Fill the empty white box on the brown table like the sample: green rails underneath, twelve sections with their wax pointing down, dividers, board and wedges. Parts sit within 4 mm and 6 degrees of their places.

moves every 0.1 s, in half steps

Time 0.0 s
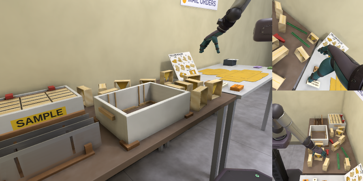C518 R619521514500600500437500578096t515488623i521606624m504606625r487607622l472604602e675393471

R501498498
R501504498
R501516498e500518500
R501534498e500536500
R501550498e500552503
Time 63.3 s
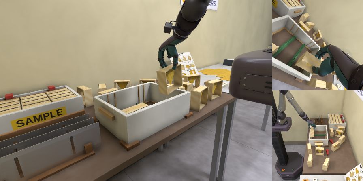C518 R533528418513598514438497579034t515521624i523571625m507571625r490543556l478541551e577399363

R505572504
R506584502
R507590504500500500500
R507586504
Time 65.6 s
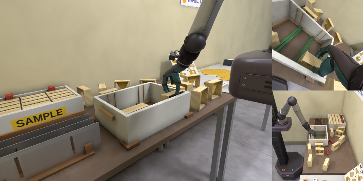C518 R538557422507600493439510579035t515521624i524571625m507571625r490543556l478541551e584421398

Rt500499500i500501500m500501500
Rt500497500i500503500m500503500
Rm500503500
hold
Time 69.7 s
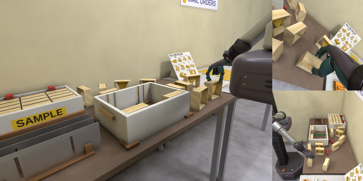C518 R614561478498600502444497582047t515516624i524578626m507578625r490540566l479539559e651453390

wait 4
Rt500505500i500495500m500495500
hold
Rt500505500i500494500m500495500
Rt500504500i500494500m500495500
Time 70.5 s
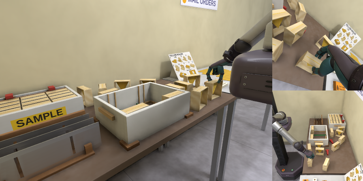C518 R614561478498600502444497582037t515520624i524572626m506573625r490540566l479539559e651453390

Rt500501500i500494500m500495500
Ri500499500m500499500
Rt501507499i499498499m500499499r500500499l500500499
Rt501512498i499497499m500498499r500500497l500500498
Rt501513497i499495498m500495498l501500497
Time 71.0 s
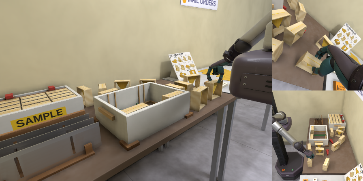C518 R614561478498600502444497582035t515521624i524571626m507572625r490540565l479539558e651453390

Ri500494499r500500497
Rt501512498i500492499m499494498r500500497l501501497
hold
Rr500500497l500500498
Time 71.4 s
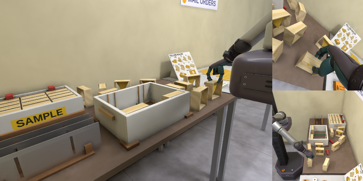C518 R614561478498600502444497582034t515521624i524570626m506571625r490540561l479540555e651453390

Rr500501497l500500498
hold
Rr500501498l500501498
R500494497
R500468497r500501498
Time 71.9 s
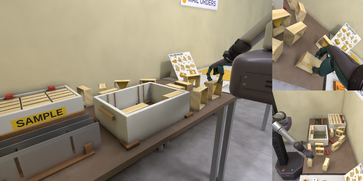C518 R614561478498600502444497582034t515521624i524570626m506571625r490541558l479541552e651453390

R500436497
R497394497l500501499
R491366492r499501499
R473352479
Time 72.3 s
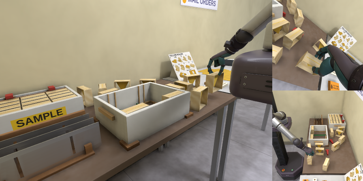C518 R614546477498600503444497583034t515521624i524570626m506571625r490542556l478541551e649442386

R452360461
R420390436500500500500
R395426417
R377460404501498498500
